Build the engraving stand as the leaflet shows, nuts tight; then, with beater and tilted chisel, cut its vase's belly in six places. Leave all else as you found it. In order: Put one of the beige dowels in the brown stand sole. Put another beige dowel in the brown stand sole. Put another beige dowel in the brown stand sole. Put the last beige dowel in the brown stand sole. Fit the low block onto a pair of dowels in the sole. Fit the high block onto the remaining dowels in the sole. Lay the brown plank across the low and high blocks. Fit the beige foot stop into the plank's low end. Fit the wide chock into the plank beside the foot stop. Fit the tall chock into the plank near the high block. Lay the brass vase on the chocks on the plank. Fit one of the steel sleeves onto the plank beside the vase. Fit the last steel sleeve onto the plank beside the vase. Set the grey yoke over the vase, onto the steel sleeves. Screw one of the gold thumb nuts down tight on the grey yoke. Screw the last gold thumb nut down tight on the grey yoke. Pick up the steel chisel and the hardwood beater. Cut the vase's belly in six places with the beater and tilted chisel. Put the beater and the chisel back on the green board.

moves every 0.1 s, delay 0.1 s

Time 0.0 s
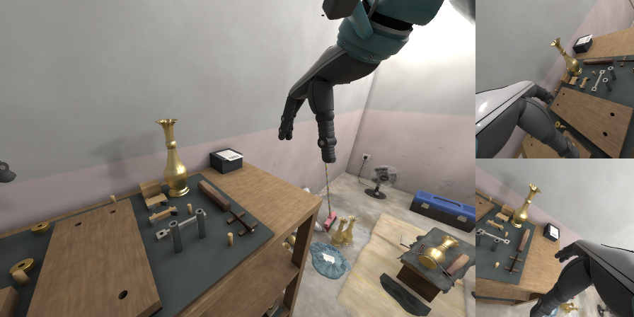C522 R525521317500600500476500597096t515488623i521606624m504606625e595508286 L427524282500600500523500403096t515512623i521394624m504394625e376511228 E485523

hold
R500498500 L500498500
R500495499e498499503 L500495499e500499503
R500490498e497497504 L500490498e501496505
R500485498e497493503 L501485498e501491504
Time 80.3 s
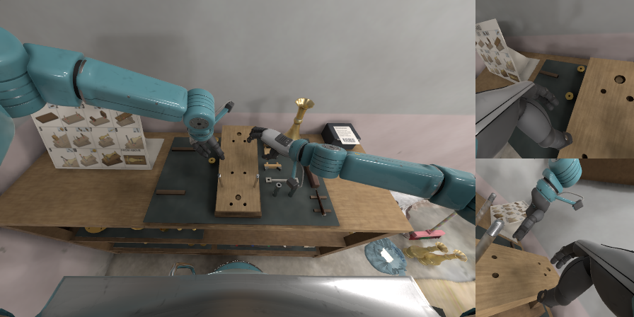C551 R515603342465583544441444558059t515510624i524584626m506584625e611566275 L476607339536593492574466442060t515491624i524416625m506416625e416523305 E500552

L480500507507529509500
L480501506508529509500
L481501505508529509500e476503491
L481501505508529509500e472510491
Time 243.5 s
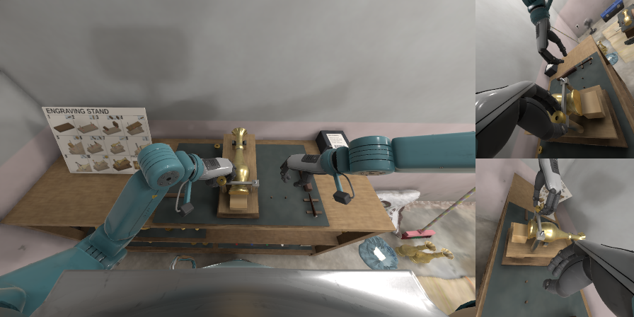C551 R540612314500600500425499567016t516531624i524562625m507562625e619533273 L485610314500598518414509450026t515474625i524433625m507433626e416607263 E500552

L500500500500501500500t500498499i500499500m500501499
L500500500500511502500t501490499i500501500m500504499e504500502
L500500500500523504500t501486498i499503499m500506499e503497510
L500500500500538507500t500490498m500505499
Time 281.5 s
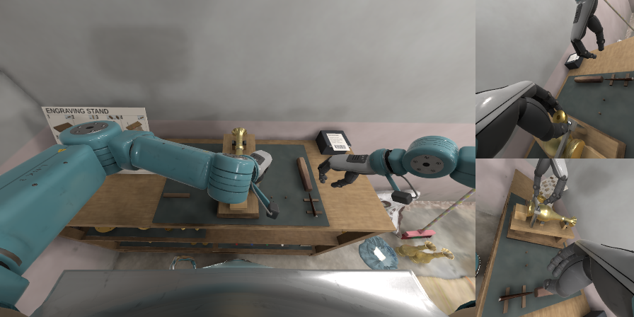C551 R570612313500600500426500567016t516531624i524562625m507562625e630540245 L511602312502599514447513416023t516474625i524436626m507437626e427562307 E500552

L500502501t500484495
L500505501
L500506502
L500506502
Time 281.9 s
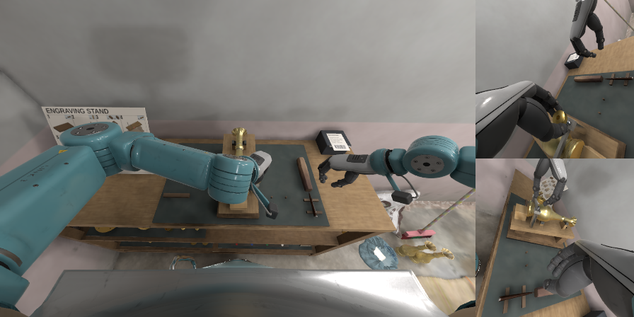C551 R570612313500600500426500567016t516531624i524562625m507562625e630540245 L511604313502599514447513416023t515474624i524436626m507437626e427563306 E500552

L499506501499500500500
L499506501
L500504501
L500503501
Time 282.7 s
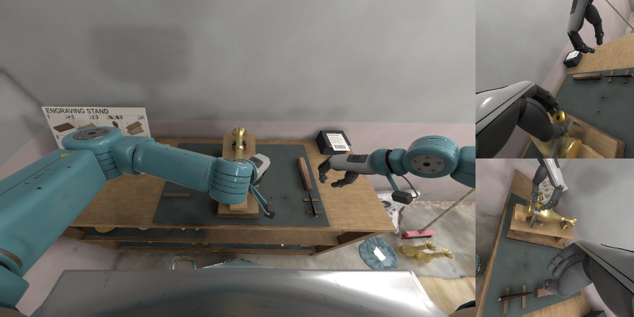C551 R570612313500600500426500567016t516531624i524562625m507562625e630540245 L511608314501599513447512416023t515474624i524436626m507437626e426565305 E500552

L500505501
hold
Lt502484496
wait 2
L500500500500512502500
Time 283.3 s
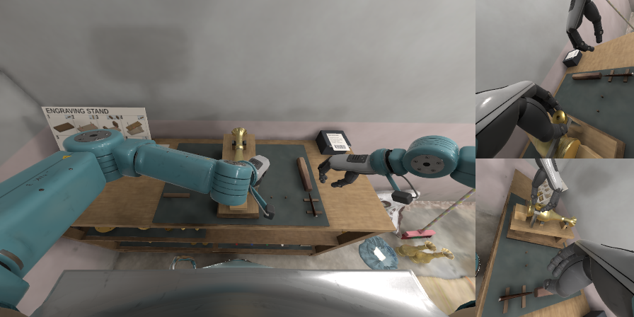C551 R570612313500600500426500567016t516531624i524562625m507562625e630540245 L511609314502599514447513416023t515474624i524437626m507437625e426566305 E500552

L500500500500525505500
R500500500 L500501500499540508500e478472504
L500501500499550509500
L500501499499550508500e488459506
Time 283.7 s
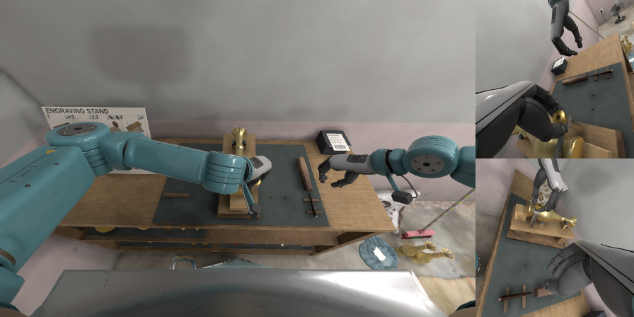C551 R570612313500600500426500567016t516531624i524562625m507562625e630540245 L512609314499599514416506446023t516474624i524436626m507437625e418556307 E500552

L500501499499545508500
L499501500499542508500
L499500500500540507500
L499500500500539506500
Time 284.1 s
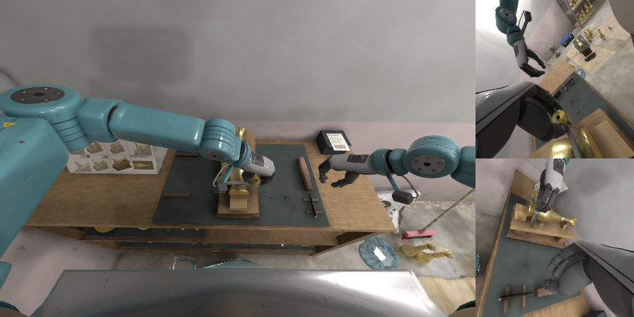C551 R570612313500600500426500567016t516531624i524562625m507562625e630540245 L512609314497599515400496509023t516474624i524436626m507437625e420542309 E500552

L500501500500542508500
L500501500500549510500
L499501500500555510500
L499500500499557510500
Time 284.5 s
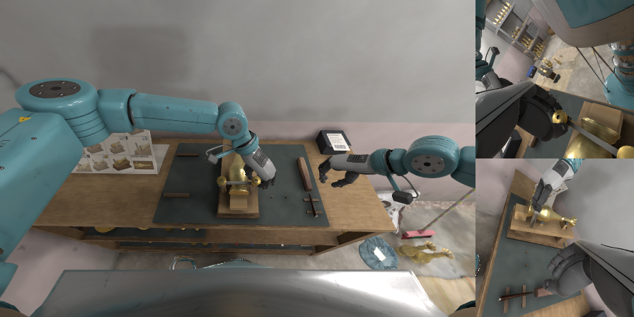C551 R570612313500600500426500567016t516531624i524562625m507562625e630540245 L512609314496598518428485567023t516473624i524436626m507436626e432546310 E500552

L499500500500557511500
L499500500501557511500e552513493
L499500500501557511500
L499500500500556511500
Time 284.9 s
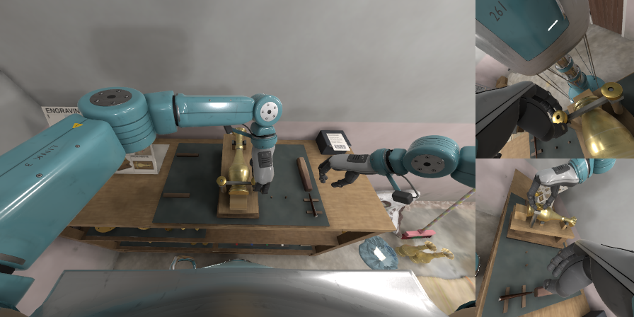C551 R570612313500600500426500567016t516531624i524562625m507562625e630540245 L512610313498598520504480598023t516473624i524436626m507436626e453550308 E500552

L499500500501556511500
L499500501501556510500
L499500501501551509500e520498493
L499500501501540507500
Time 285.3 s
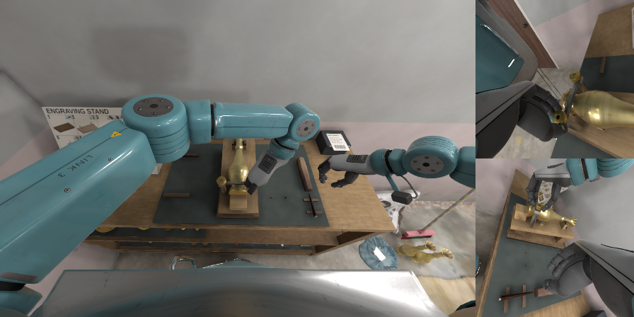C551 R570612313500600500426500567016t516531624i524562625m507562625e630540245 L511610313501598521577486563023t515473624i524436626m507436626e466548304 E500552

L499500501500527505500
hold
L500500501500503500500
hold
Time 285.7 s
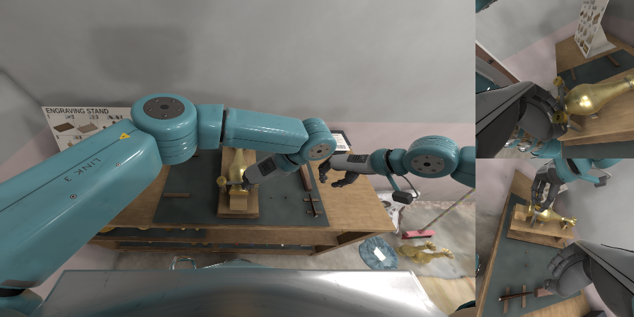C551 R570612313500600500426500567016t516531624i524562625m507562625e630540245 L511609313502598521593491534023t515474624i524436626m507436626e468547303 E500552

hold
L500500502498501501500t501491498i499505499m500504499
L500499503496503502500t500499500i500501500m500501500
L500499503497503501500t500501500i500499500m500499500
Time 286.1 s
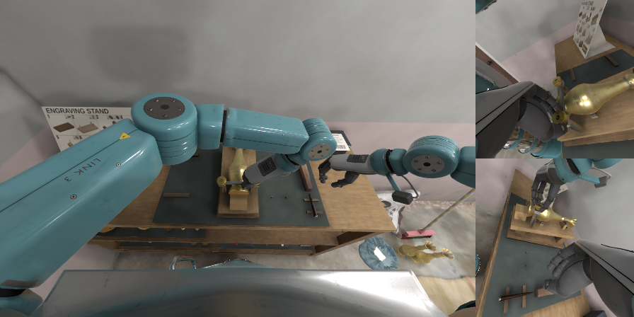C551 R570612313500600500426500567016t516531624i524562625m507562625e630540245 L511609313501598519594493533023t515474624i524436626m507436626e469547303 E500552

L500500502499500500500t501501500i500498500m500499500
L500501501500490498500t501502500i500498500m500498500
L501501500500477495500t501502500i500497500m500498499
L500500500500463493500t500504500i500495500m500494499
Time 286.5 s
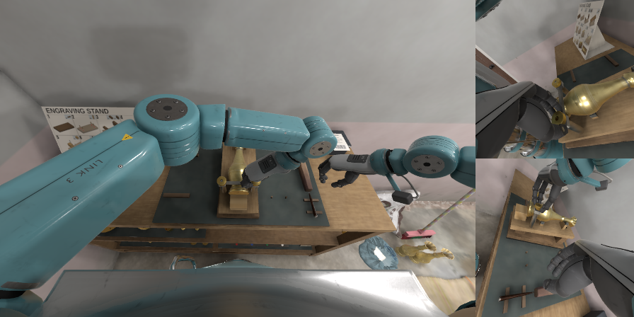C551 R570612313500600500426500567016t516531624i524562625m507562625e630540245 L511609314500599517591493540028t515476624i524434626m507433626e468548303 E500552

L500500500500452491500t500502500m500495499e481508507
L500501500500448490500t500501500
L500501499500447490500t500499500m500500499
L499500499500447490500m500501500e457511509
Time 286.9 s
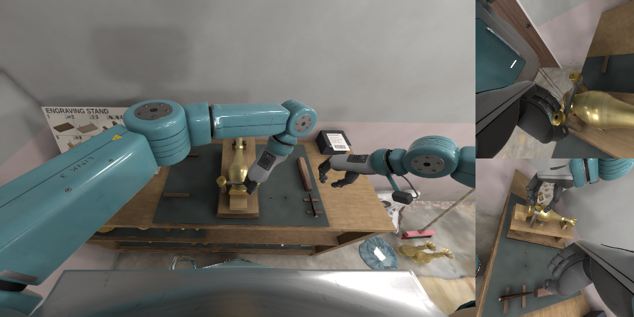C551 R570612313500600500426500567016t516531624i524562625m507562625e630540245 L511610314501598518543484589035t515478624i524429626m507428625e457553306 E500552

L499500499499447490500
L500500499499447490500
L500500499499447490500e448512500
L500500500500447490500
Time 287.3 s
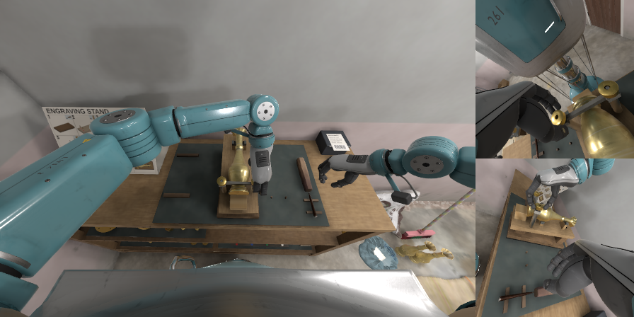C551 R570612313500600500426500567016t516531624i524562625m507562625e630540245 L511610314500598518475483595034t515478624i524429626m507429625e442557308 E500552

L500500499500447490500
L500500499500448490500
L501500499500449490500
L501501498500449490500e475524486
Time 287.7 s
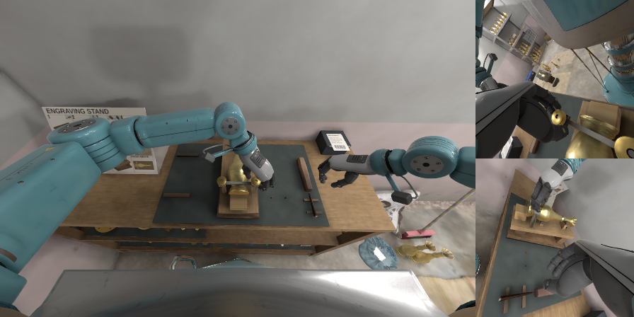C551 R570612313500600500426500567016t516531624i524562625m507562625e630540245 L511610314499598518409492541034t515478624i524429626m507429625e419562305 E500552

L501500498500448490500
L501500499500447490500e499537483
L501499500501446490500
L501499500501446490500
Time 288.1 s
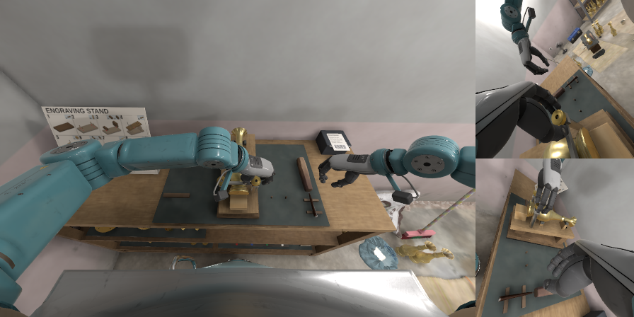C551 R570612313500600500426500567016t516531624i524562625m507562625e630540245 L511610313500598517406506467034t515478624i524429626m507429625e418576299 E500552

L501499501501446490500e535531487
L501500500501446491500e543524490
L501500500501448492500
L501500499500459494500
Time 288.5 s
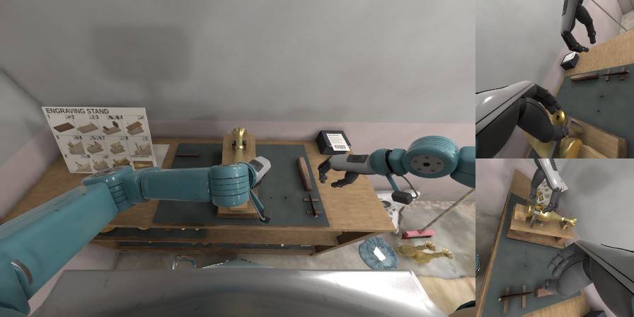C551 R570612313500600500426500567016t516531624i524562625m507562625e630540245 L512610314501598518459516410034t515478624i524429626m507429625e434588293 E500552

L501500498500471496500e529500500
L500500499500481497500e516473521
L499500501501490499500e507472522
hold
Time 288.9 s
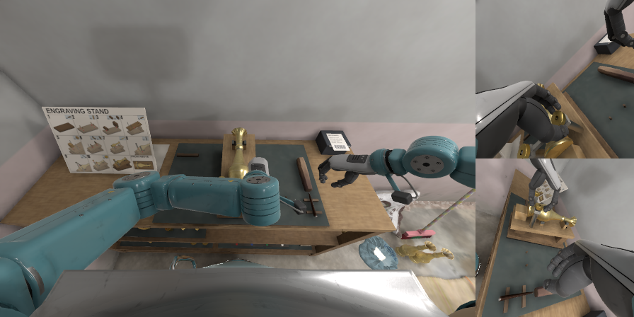C551 R570612313500600500426500567016t516531624i524562625m507562625e630540245 L512609314501598518497518402034t515478624i524429626m507429625e441582297 E500552

hold
hold
L501500500499499500500t500496500i500506499m500504500e501494503
L501500500499498500500t500495500i500507499m500505500e502489506
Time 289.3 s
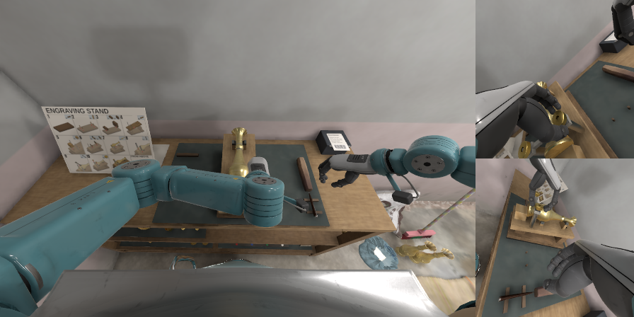C551 R570612313500600500426500567016t516531624i524562625m507562625e630540245 L512609314500598518498518402034t515477624i524429626m507429625e442581298 E500552

L500500500500498500500t500495500i500506500m500505500e502487507
L499500500500498500500t500501500i500505500m500505500e501489507
Li499500500m500505500e501493504
L500501500500501500500t501494499i499502499m500502499
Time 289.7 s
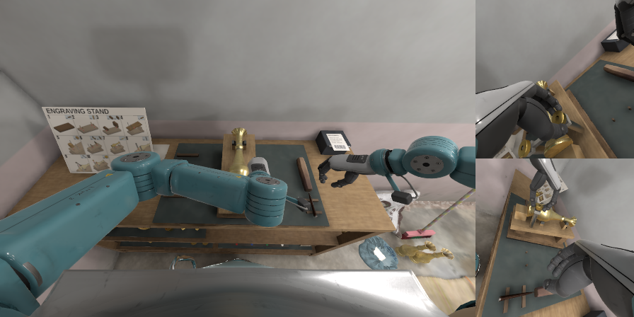C551 R570612313500600500426500567016t516531624i524562625m507562625e630540245 L512609314500598518501518402026t515475625i524435626m507434626e442577300 E500552

L500501499500510502500t501486497i499504499m500503498
L500500499500522504500t502480495i499508498m499506497
L500500500500537506500t501481495i499509498m499508497e465479511
L500500500500548508500i499510497m499509497
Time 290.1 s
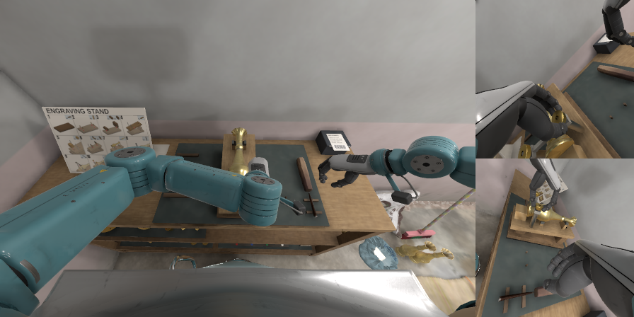C551 R570612313500600500426500567016t516531624i524562625m507562625e630540245 L512610314500598518479517404023t516473624i524436625m506434625e434572303 E500552

L499500500499552509500
L499500500499553509500m500508497e459465505
L499501500499554509500
L499501500499553509500
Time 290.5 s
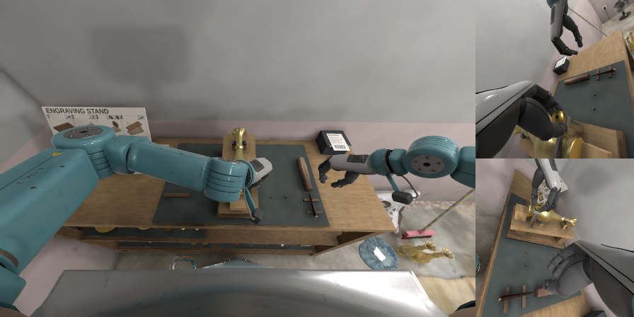C551 R570612313500600500426500567016t516531624i524562625m507562625e630540245 L512610313499598518417510446022t516473624i524436625m506435625e418557306 E500552

L499500500499546508500e495453507
L499500500499539506500
L499500501500536506500
L499500501500535506500
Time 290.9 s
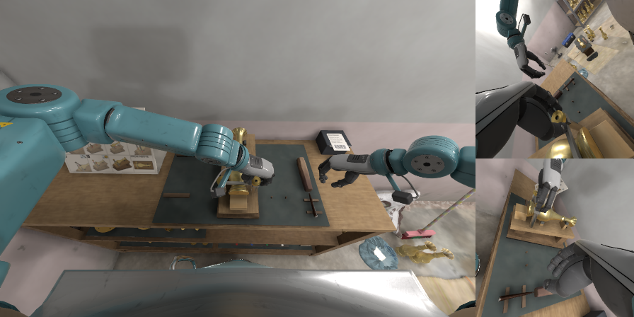C551 R570612313500600500426500567016t516531624i524562625m507562625e630540245 L511610313500598518400500501022t515472624i524436625m506435625e417543308 E500552

L500500502500535506500e515504503
L500500501500537507500e515523502
L499500501500543508500t499482495
L499500501499549509500
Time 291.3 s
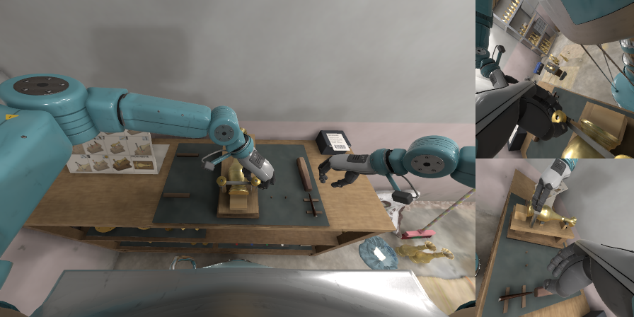C551 R570612313500600500426500567016t516531624i524562625m507562625e630540245 L511610313501598518419490557022t516472624i524436625m506435625e426546310 E500552

L500500501499553510500
L500500501500554510500
L500500501501554509500
L500500501501553510500
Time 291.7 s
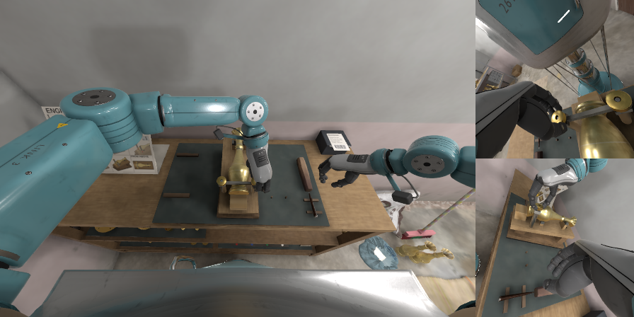C551 R570612313500600500426500567016t516531624i524562625m507562625e630540245 L511610314502599517483483597022t515472624i524436625m506434625e446548309 E500552

L500500501501553510500
L500500501501553511500e544503488
L500500501501554511500
L501500500501552510500
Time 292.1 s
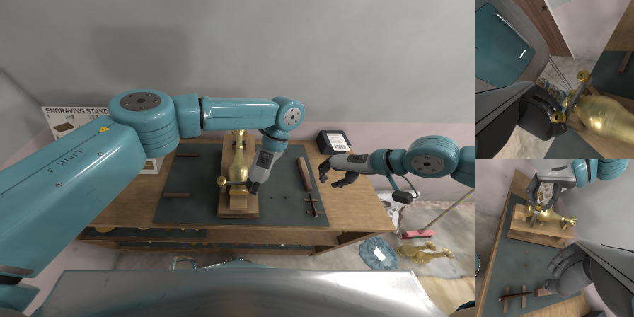C551 R570612313500600500426500567016t516531624i524562625m507562625e630540245 L511610314501599517558486580022t515472624i524436625m506434625e464548305 E500552

L500500500501543508500e517502493
L500500500501531506500
L500500500500516503500
hold
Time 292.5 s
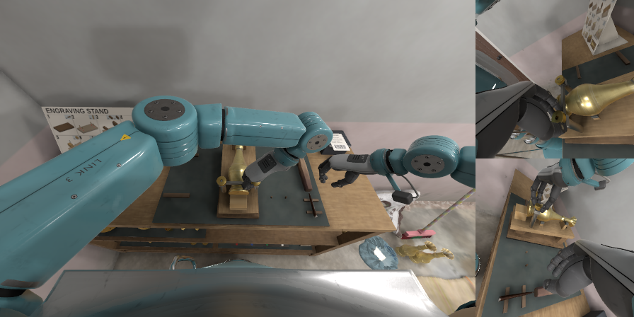C551 R570612313500600500426500567016t516531624i524562625m507562625e630540245 L511610314501599517592493540022t515472624i524436625m506435625e468548303 E500552

L500500500501501501500
hold
L500500500500500500500
Lt500487496i499507498m500507498
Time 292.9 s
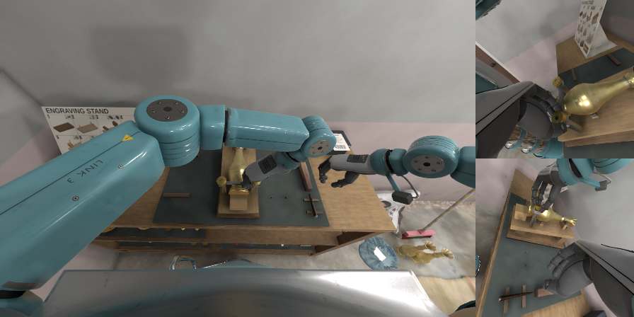C551 R570612313500600500426500567016t516531624i524562625m507562625e630540245 L511610314500599517594494535022t515472624i524436625m506435625e469548302 E500552

L500500500500502500500t500495499i500503499m500502499
L500500500500504501500t500501500i500499500m500499500
Lt500501500
Lt500501500i500498500m500498500
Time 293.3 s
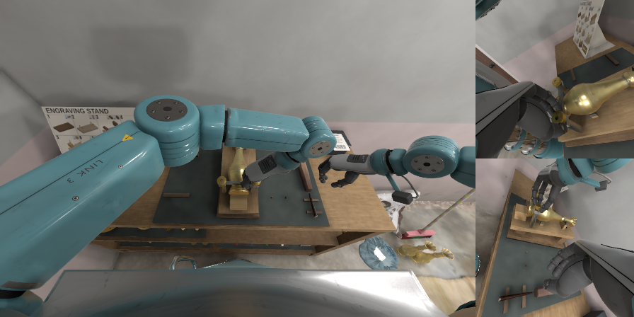C551 R570612313500600500426500567016t516531624i524562625m507562625e630540245 L511610314500599517595494532025t515474625i524435625m506433625e469548302 E500552

L500500500500491498500t500502500i500498500m500498500
L500500500500478496500t500504500i500495500m500495500
L499500500500463493500t500503500m500496500
L499500500500453491500m500498500
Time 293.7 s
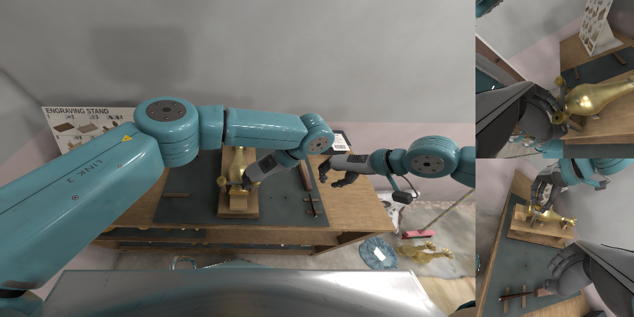C551 R570612313500600500426500567016t516531624i524562625m507562625e630540245 L511610314500599517589492545030t515476625i524432626m506431625e468549303 E500552

L499500500500448491500e473508509
L500500500500447491500
L500500500500447491500i499500500
L499501499500447490500
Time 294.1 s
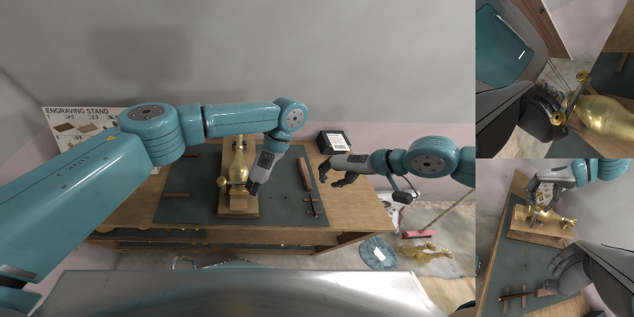C551 R570612313500600500426500567016t516531624i524562625m507562625e630540245 L511610314501598518534483592034t515478625i524429626m506429625e457553306 E500552

L499501499500447490500e448515503
L500500500500447490500
L500500500500447490500
L500500499500447490500e452511493
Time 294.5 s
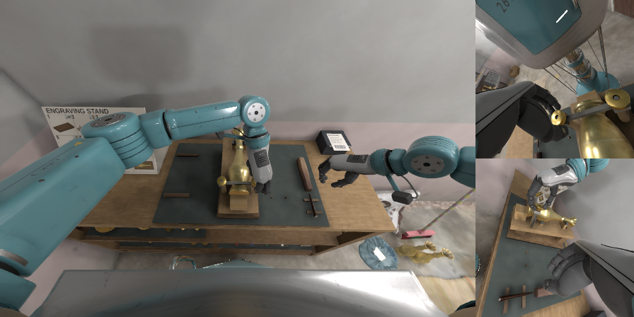C551 R570612313500600500426500567016t516531624i524562625m507562625e630540245 L511610314500598518457483589034t515478625i523429626m506429625e437559308 E500552

L500500499500447490500
L500500499500448490500
L501500499500449490500
L501500499500449490500
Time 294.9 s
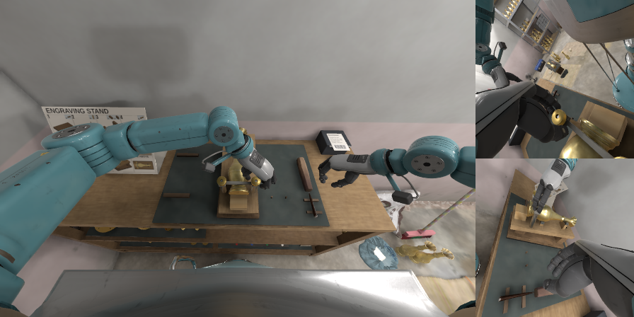C551 R570612313500600500426500567016t516531624i524562625m507562625e630540245 L511610314499598518405493532034t515478625i523429626m506429625e419563305 E500552

L501500499500448490500t500499500
L501500499501447490500
L502500500501447490500
L501499501501447490500
